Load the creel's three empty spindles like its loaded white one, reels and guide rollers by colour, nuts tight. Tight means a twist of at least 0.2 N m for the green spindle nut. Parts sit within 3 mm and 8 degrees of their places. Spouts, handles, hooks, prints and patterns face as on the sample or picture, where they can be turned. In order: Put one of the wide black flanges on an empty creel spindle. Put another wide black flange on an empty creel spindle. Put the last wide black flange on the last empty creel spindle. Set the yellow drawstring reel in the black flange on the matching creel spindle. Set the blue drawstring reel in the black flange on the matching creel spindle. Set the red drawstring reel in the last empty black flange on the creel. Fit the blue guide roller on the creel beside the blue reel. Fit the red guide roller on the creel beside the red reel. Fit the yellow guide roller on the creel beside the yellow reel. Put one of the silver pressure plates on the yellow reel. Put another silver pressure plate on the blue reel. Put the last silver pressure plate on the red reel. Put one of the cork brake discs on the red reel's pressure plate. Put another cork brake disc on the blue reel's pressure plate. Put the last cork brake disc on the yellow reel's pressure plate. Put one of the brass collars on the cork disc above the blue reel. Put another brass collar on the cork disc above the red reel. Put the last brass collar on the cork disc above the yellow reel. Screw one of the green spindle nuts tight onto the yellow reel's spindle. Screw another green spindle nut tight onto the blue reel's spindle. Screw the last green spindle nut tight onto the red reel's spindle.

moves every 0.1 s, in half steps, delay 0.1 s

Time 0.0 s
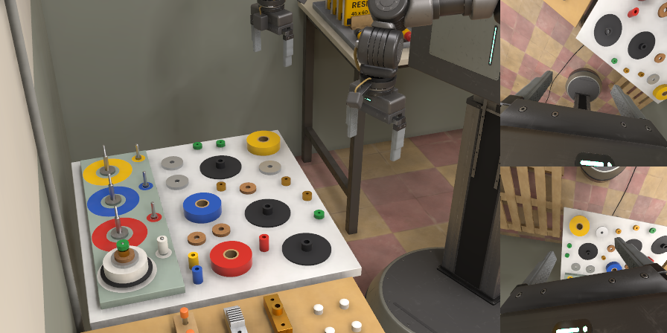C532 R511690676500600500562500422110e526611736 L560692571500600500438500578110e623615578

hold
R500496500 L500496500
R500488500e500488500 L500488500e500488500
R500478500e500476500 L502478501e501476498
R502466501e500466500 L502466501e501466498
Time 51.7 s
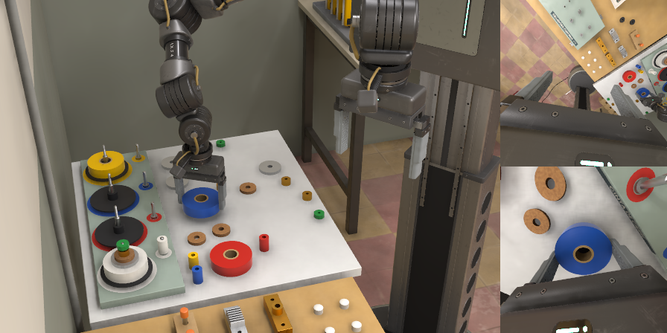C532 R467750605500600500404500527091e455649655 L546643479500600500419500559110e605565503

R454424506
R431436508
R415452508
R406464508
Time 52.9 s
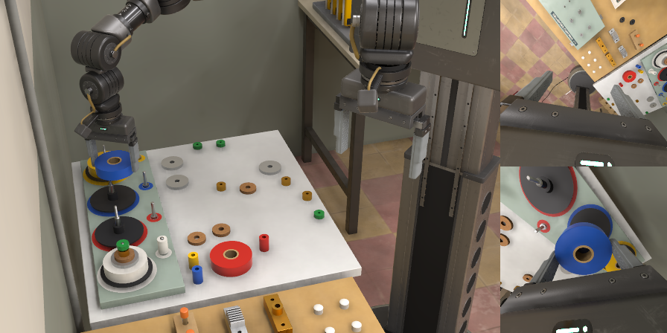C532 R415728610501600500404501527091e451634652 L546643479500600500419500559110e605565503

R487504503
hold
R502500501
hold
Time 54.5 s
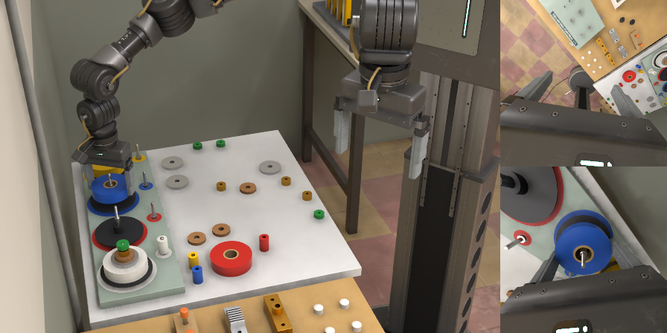C532 R413745610500600500404500527091e453644644 L546643479500600500419500559110e605565503

hold
hold
R500502500
R500506500
R503510499
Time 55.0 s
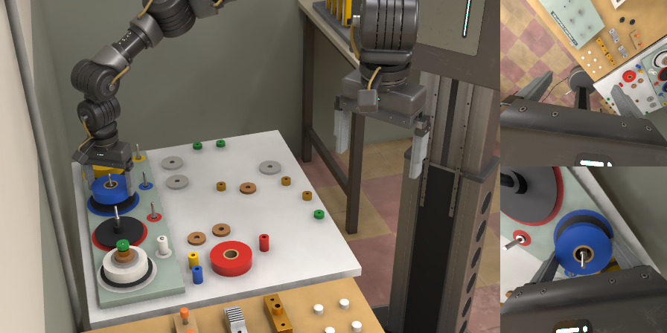C532 R413745610500600500404500527091e453644644 L546643479500600500419500559110e605566503

R502512501
R500512500
R500508500
R500504500
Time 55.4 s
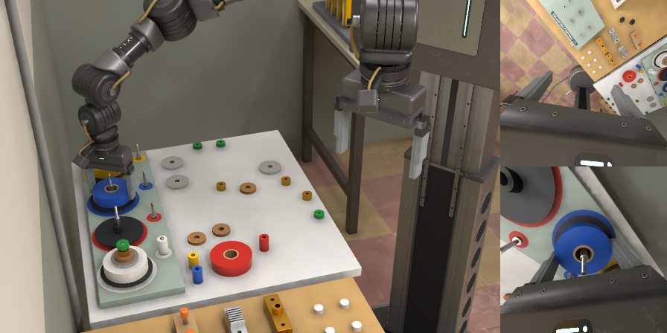C532 R413748610500600500404500527091e454646642 L546643479500600500419500559110e605566503

hold
hold
hold
R500502500500502500510
hold
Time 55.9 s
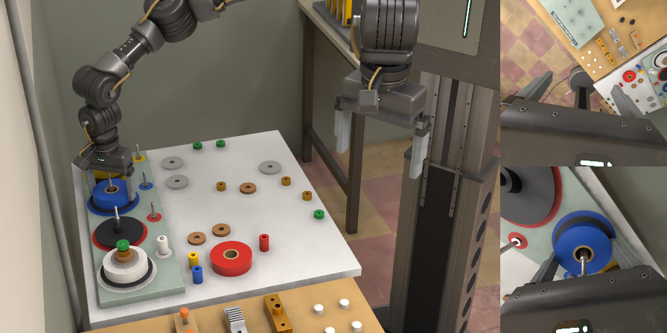C532 R413748610500600500404500527091e454646642 L546643479500600500419500559110e605566503

hold
hold
hold
hold
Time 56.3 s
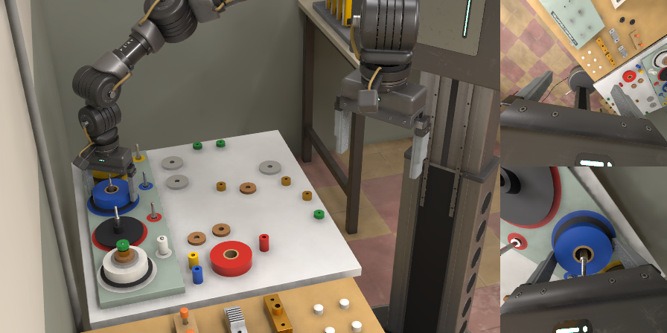C532 R413749610500600500404500528101e454646642 L546643479500600500419500559110e605566503

hold
hold
R500478500500500500507
R500454500
R499424502
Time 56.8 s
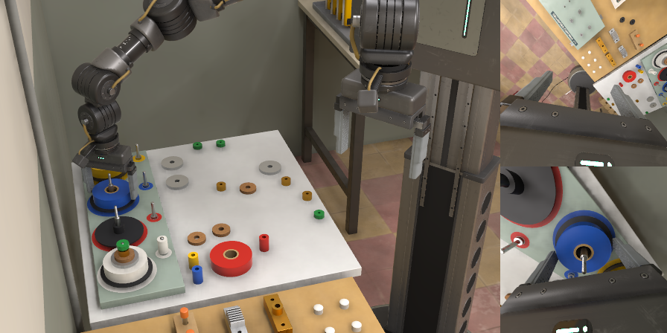C532 R413744610500600500404500528108e453643645 L546643479500600500419500559110e605565503

R502404501
R503392499
R509396496
R535426475
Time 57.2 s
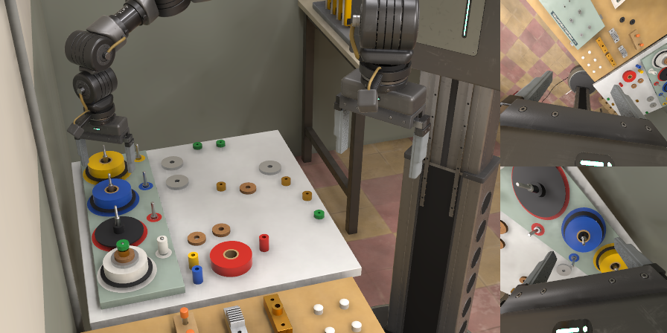C532 R414722610500600500404500528108e451632653 L546643480500600500419500559110e605566503

R565464452e497476501
R580498440e498490486
R586520436e501508476
R588534437e502522465
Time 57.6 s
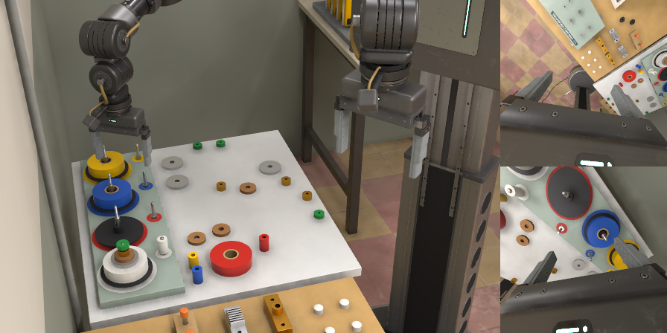C532 R430720598500600500404500528108e450630651 L546643479500600500419500559110e605566503

R585536440
R585536440
R585534440
R587534439
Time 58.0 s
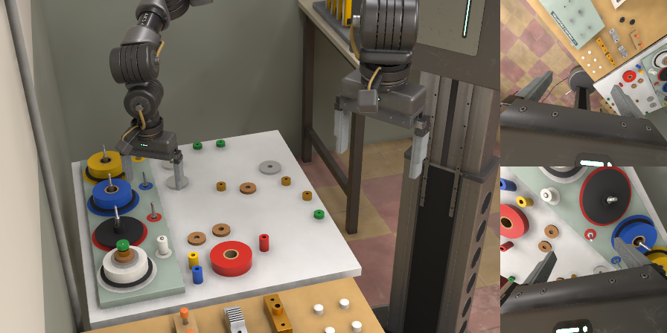C532 R448728585500600500404500528108e451636640 L546643480500600500419500559110e605566503

R585536438
R585536440e517522428
R585534440e519514422
R585534440
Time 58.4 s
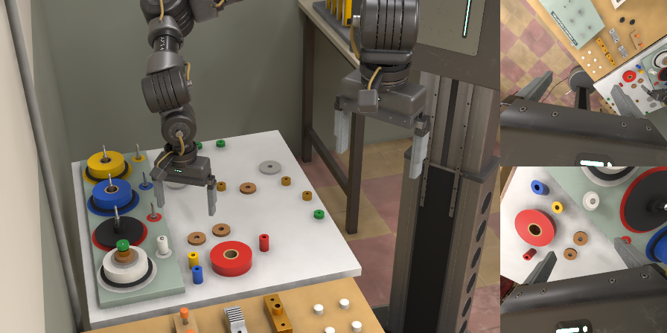C532 R464734573500600500404500528108e454640630 L546643479500600500419500559110e605565503

R582536441
R577538445499498502500
R567536453
R548530468500500500500
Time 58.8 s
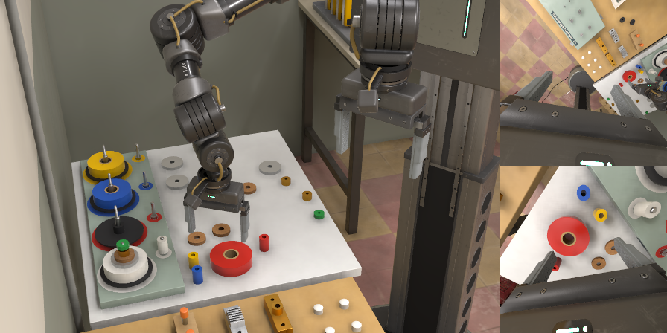C532 R483743560500600500404500527108e462649610 L546643479500600500419500559110e605565503

R524522483
R510512494
R503504499
hold
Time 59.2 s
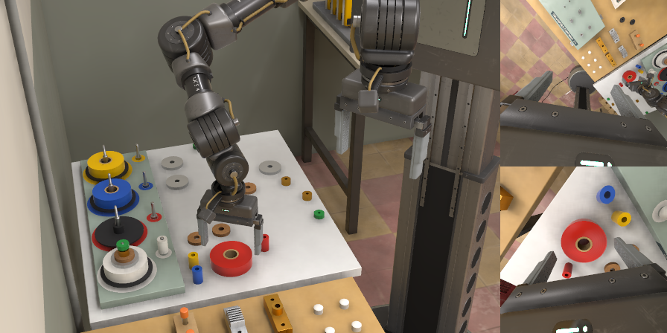C532 R486747557500600500404500527108e465651607 L546643479500600500419500559110e605565503

hold
hold
R500510500
R500524500
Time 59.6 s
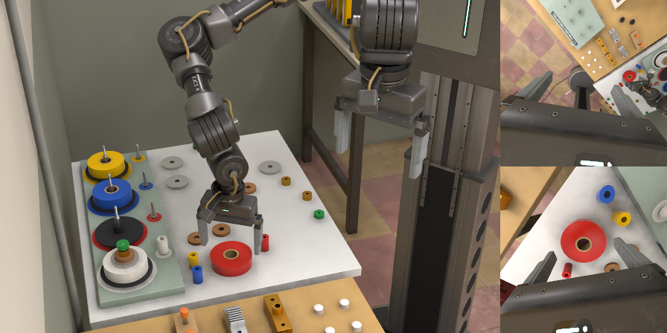C532 R486747557500600500404500527108e465652607 L546643479500600500419500559110e605566503

R499534502
R500536500
R500528500
R500520500
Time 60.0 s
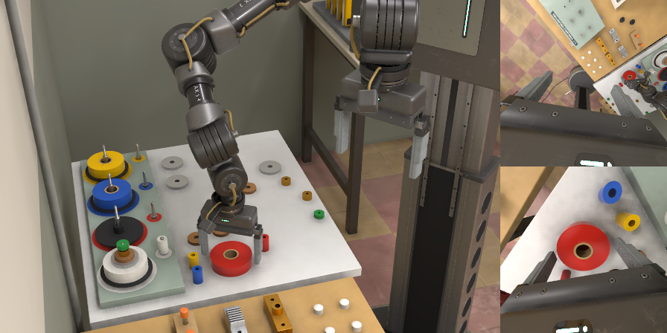C532 R486754557500600500404500527108e467656607 L546643479500600500419500559110e605566503

R500510500
hold
hold
R500500500500500500475
hold
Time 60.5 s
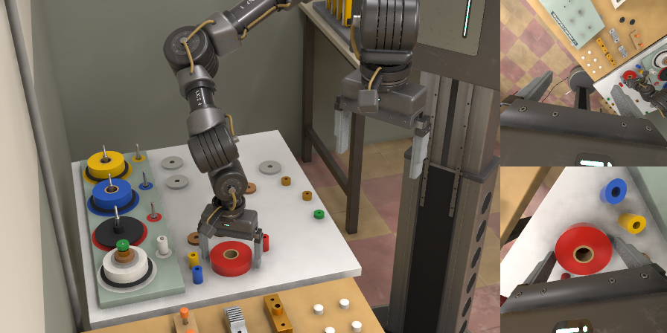C532 R486756557500600500404500527108e467656607 L546643479500600500419500559110e605566503

hold
hold
hold
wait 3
R500480500
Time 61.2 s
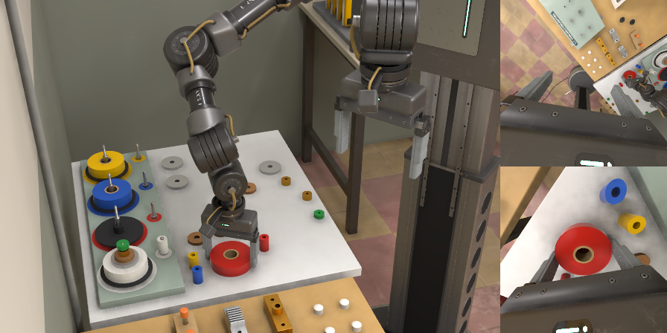C532 R486756557500600500404500527091e467656607 L546643479500600500419500559110e605566503

R500456500
R500426500
R494410504e473440504
R465414511e466424514
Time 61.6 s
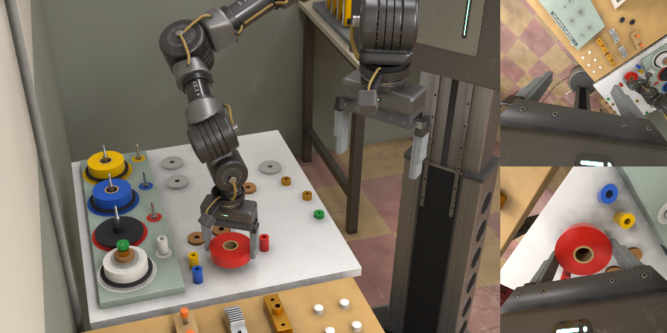C532 R486747557500600500404500527091e465652607 L546643479500600500419500559110e605566503

R437432522e465430529
R414452528
R403470531
R399484531
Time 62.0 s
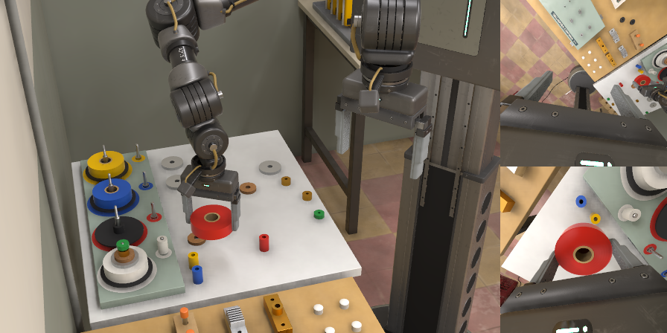C532 R471731562500600500404500527091e456636616 L547643479500600500419500559110e605565503

R399488531
R400488532
R401488531
R400488530
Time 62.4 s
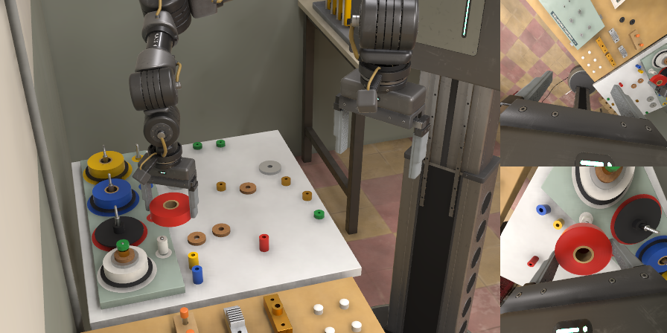C532 R449729569500600500404500527091e453633624 L546643479500600500419500559110e605565503

R399490531
R406494531
R419498526
R444504517
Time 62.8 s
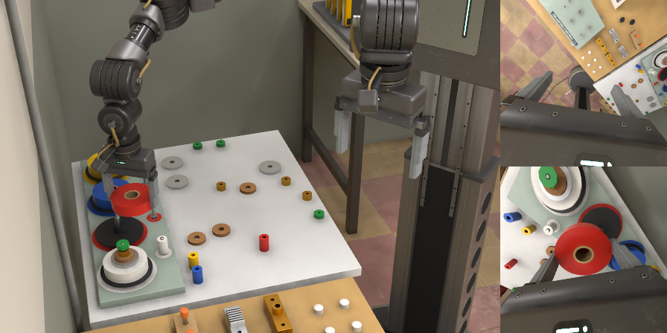C532 R428728576500600500404500527091e453632624 L546643480500600500419500559110e605565503

R469508509499500502500
R488506505
hold
hold
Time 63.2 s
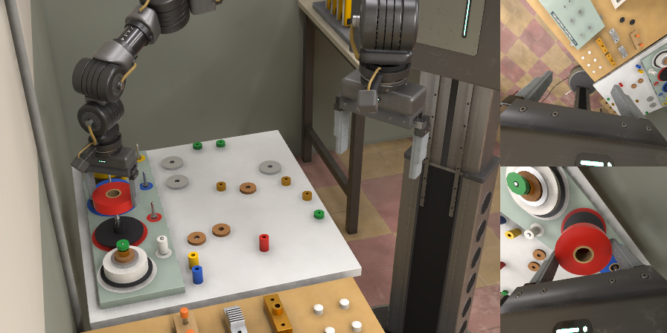C532 R422729578500600500404500527091e453633623 L546643479500600500419500559110e605565503

hold
hold
hold
R501510498
R501524498
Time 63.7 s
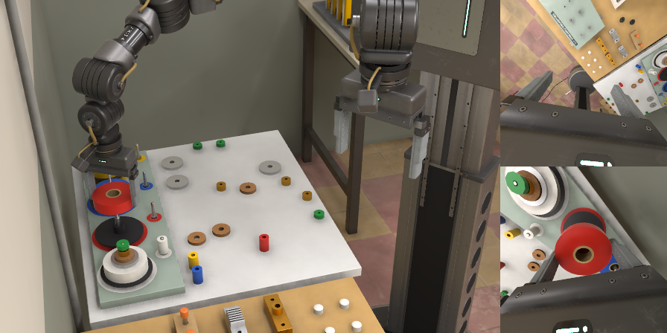C532 R422729578500600500404500527091e454633623 L546643479500600500419500559110e605565503

R500534500
R500538500
R502546501
R500548500
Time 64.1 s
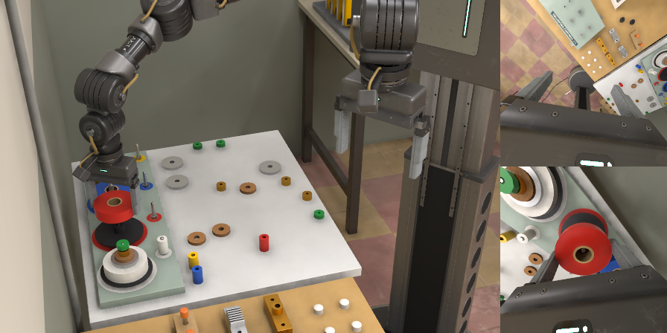C532 R422737578500600500404500527091e456639619 L546643479500600500419500559110e605565503

R500540500
R503524499
R500510500
hold
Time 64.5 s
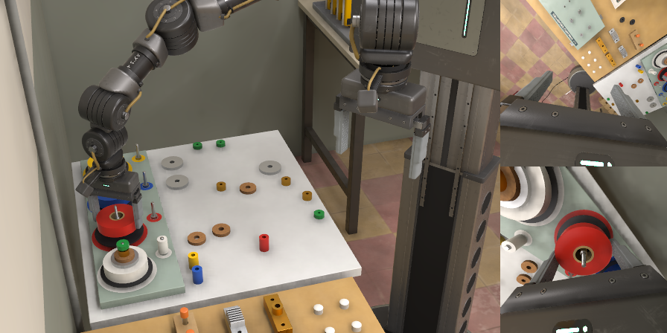C532 R422744578500600500404500527091e458643617 L546643479500600500419500559110e605565503

hold
hold
R502504501
R502508501
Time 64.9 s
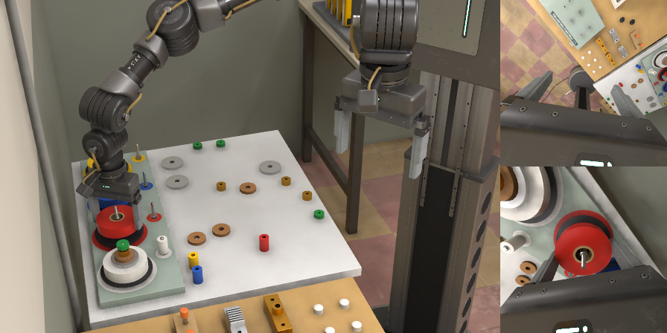C532 R422745578499600500404500527091e458644617 L546643479500600500419500559110e605565503

R501510498
R501512498
R500512500
R500508500
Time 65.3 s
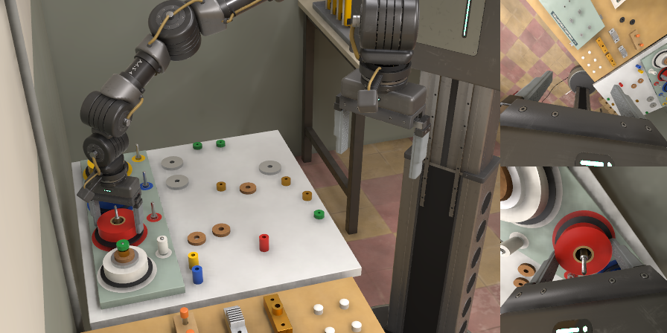C532 R422748578500600500404500527091e459646615 L546643479500600500419500559110e605565503

R500504500
hold
hold
hold
R502502501501500498510
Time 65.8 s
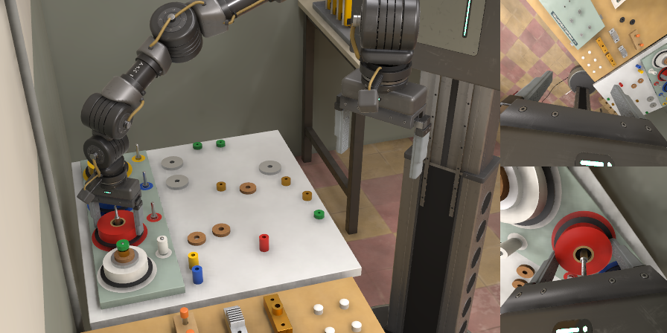C532 R422748578499600500404499527091e460646614 L546643479500600500419500559110e605565503

hold
R502502501500500500500
R499500502
hold
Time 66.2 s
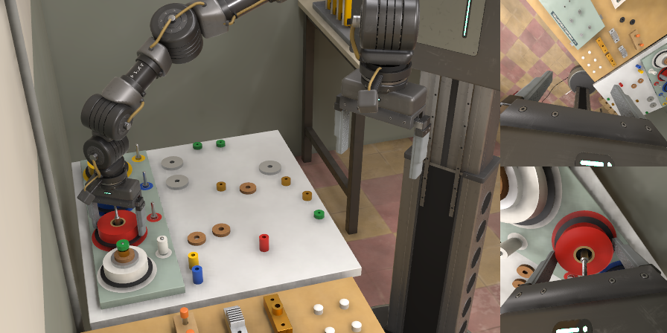C532 R422749578500600500404500527101e460646614 L546643479500600500419500559110e605565503

hold
hold
R500480500500502500500
R500458500500504500500
R501434498500508500500
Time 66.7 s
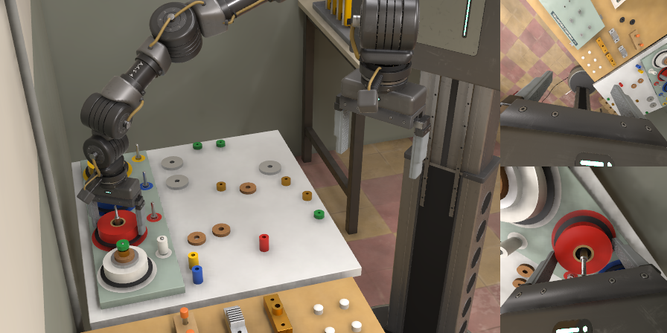C532 R422746578500600500404500528101e458643617 L546643479500600500419500559110e605565503

R502414501500512500460
R503402499500512500460
R510406494500512500460
R535432475500512500460
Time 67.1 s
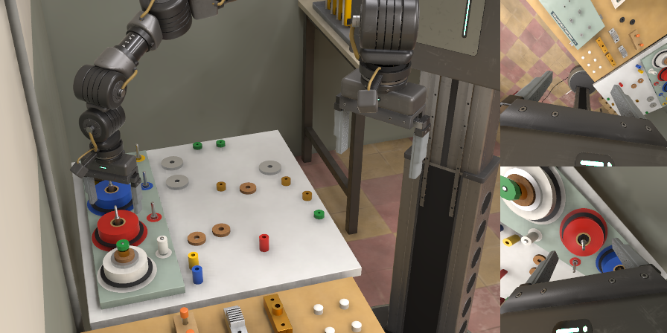C532 R422730578499600500406499535100e454634623 L546643480500600500419500559110e605565503

R561466455501512498460
R576498442501512498467
R580516440501512498500
R582526441500512500500e516518452
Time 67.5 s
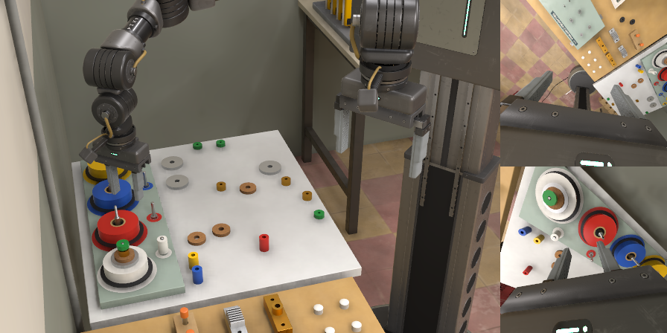C532 R436722568500600500410500544037e454631620 L546643480500600500419500559110e605565503

R582530441500512500500
R581532442500512500500
R577532445500514500500
R576538444498514499500
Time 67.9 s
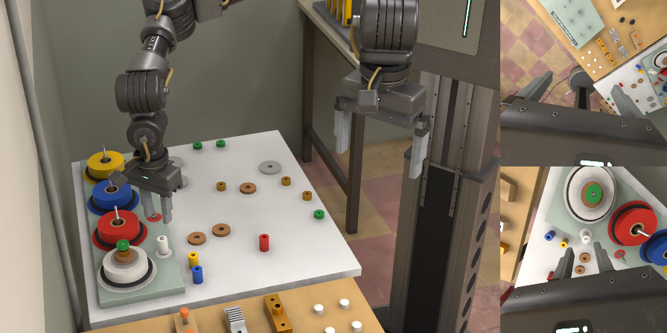C532 R451727556500600500414500552037e458635611 L546643479500600500419500559110e605565503

R571548449500512500500
R558556457500512500500
R542560470500512500500
R523550485500510500500
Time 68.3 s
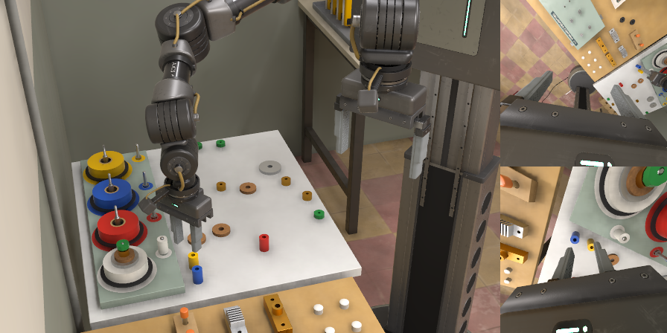C532 R466737545500600500420500560037e465643600 L546643479500600500419500559110e605565503

R508532493498506499500
R500514500
R500504500
R502500501499500502500
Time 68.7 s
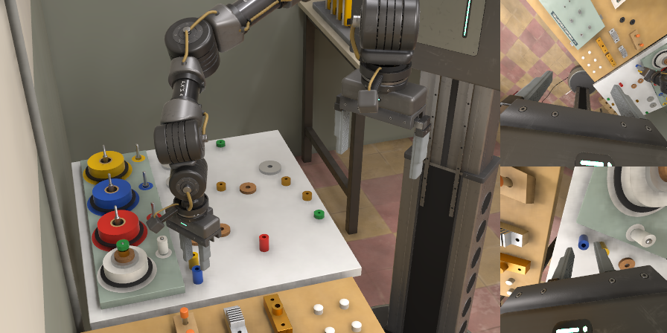C532 R469745543500600500423500564037e469648597 L546643479500600500419500559110e605565503

R502500501
hold
hold
R499520502
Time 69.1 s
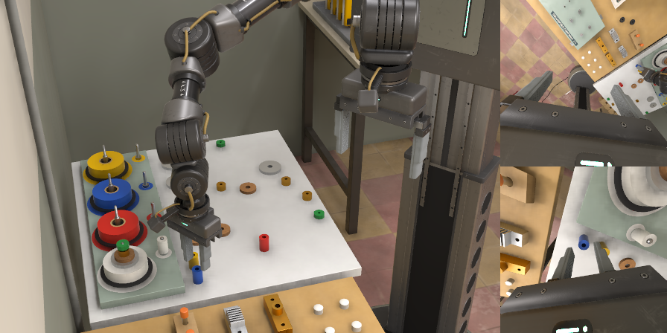C532 R469745543500600500423500564037e469648597 L546643479500600500419500559110e605565503

R499538502
R500540500
R499530497500500500500
R501518498
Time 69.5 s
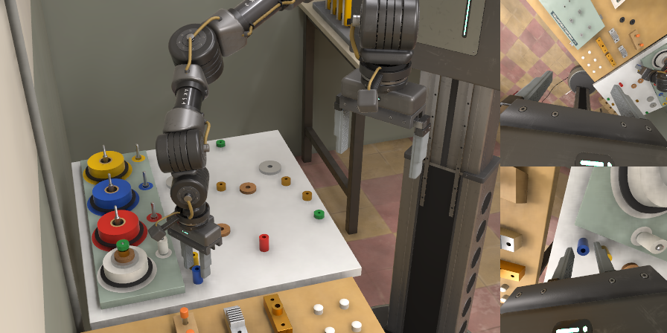C532 R469752543500600500423500564037e472652595 L546643479500600500419500559110e605565503

hold
hold
R501498503500500500475
hold
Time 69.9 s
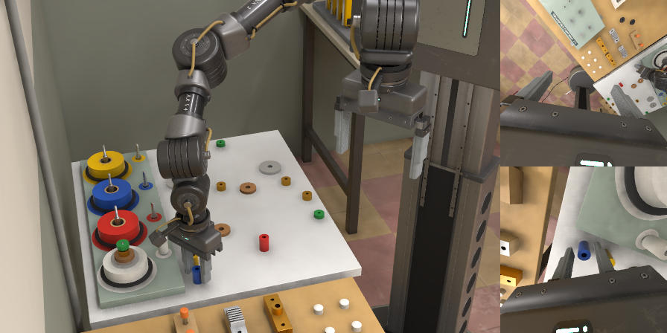C532 R469754543500600500423500564037e473653595 L546643479500600500419500559110e605565503

R500500500
hold
hold
R500500500
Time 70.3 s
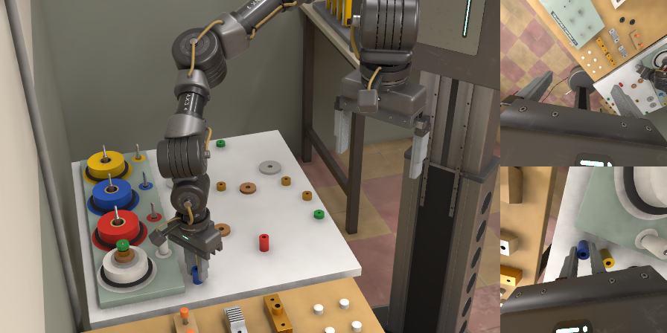C532 R469753543500600500423500564021e473653595 L546643479500600500419500559110e605565503

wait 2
R500482500500498500500
R499458502500496500500
R497432505500494500500
R494418517500490500500
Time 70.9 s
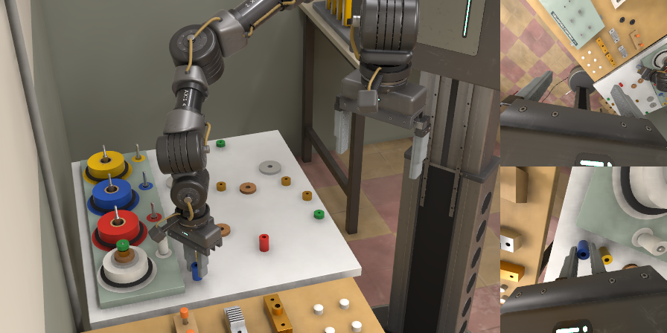C532 R469748543500600500422500562021e469648597 L546643479500600500419500559110e605565503

R480428544500488500500
R467450573501490498500
R459474589501490498500
R455488594501488498500
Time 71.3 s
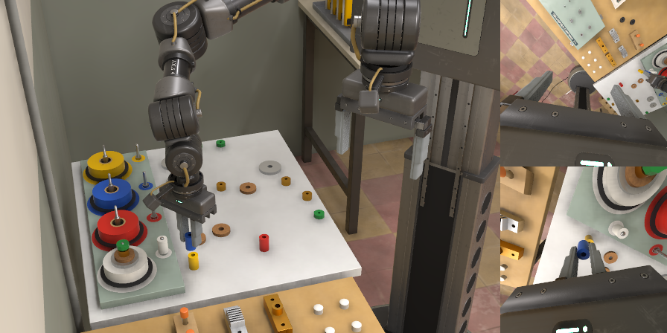C532 R464734554500600500417500556021e459640612 L547643479500600500419500559110e605565503

R456496594501488498500
R458498595500490500500e471482588
R458498595500490500500
R456498594500488500500
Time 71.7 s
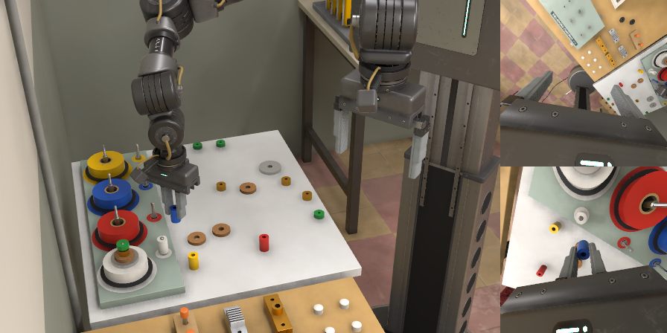C532 R454733575500600500413500549021e452637632 L546643479500600500419500559110e605566503

R456498594500488500500
R457500593500490500500
R455500596501490498500
R456498594500488500500
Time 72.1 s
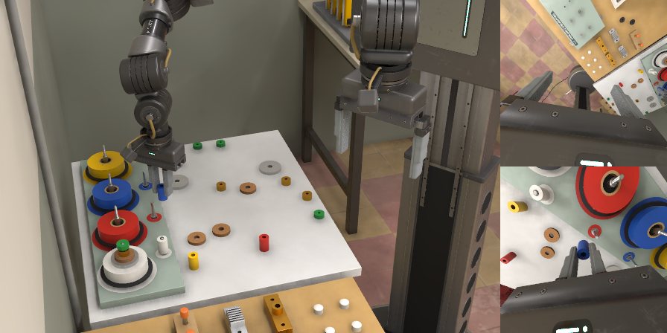C532 R445733596500600500409500541021e451634651 L546643480500600500419500559110e605566503

R456498594502488501500
R459500594502490501500
R461504586500490500500
R465508572500490500500
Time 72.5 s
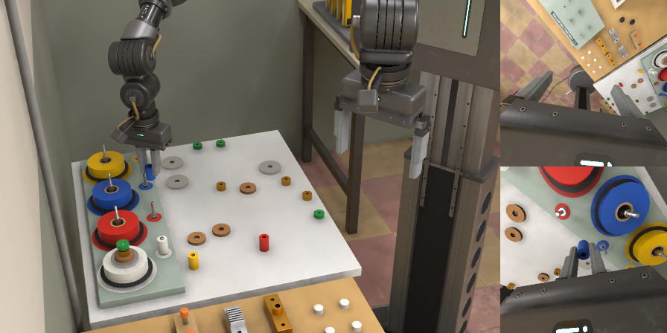C532 R435733616500600500406500533021e452631666 L546643479500600500419500559110e605566503

R476512551500492500500
R487512529500494500500
R494508512
R499502502500498500500
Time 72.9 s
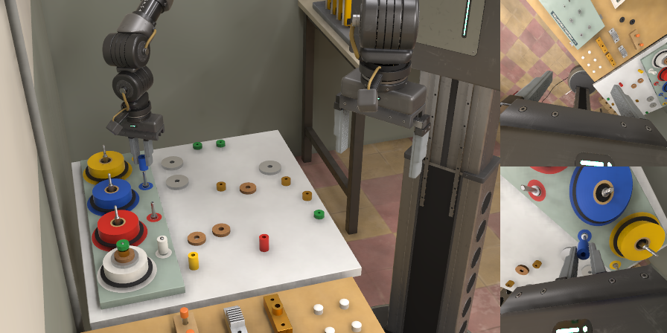C532 R431735625500600500404500528021e453631670 L546643480500600500419500559110e605566503

hold
hold
hold
R500504500
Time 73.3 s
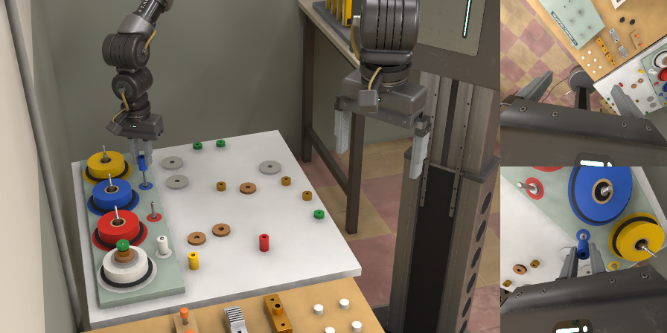C532 R431735626500600500404500528021e453631671 L546643479500600500419500559110e605566503

R501508498
R503520499
R500530500
R500538500
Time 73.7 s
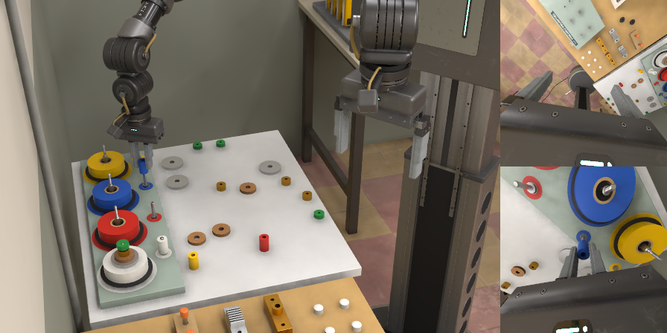C532 R431740626500600500404500528021e453633669 L546643479500600500419500559110e605566503

R500542500
R500534500e499512484
R500522500
R501508498
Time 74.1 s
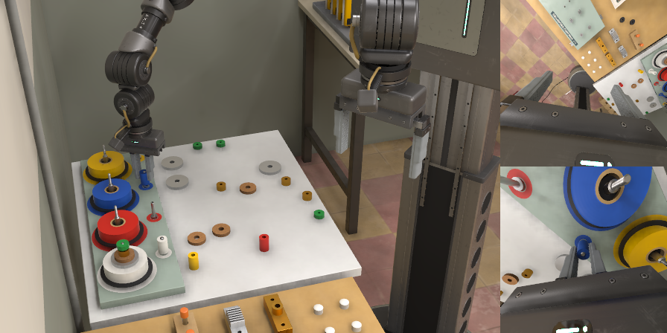C532 R431747626500600500404500527021e453636666 L546643480500600500419500559110e605565503

hold
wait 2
R500500500500500500510
hold
hold
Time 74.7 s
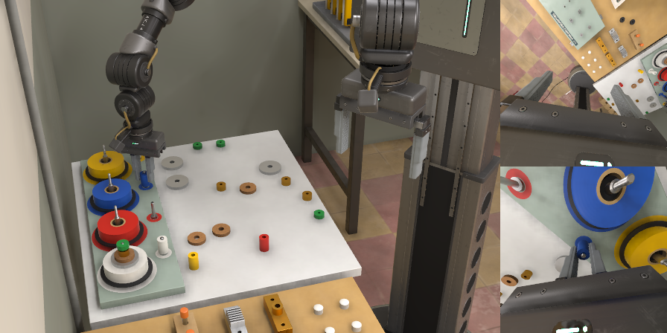C532 R431747626500600500404500528023e453636666 L546643479500600500419500559110e605565503

hold
hold
hold
R500480500500500500507
R502456501
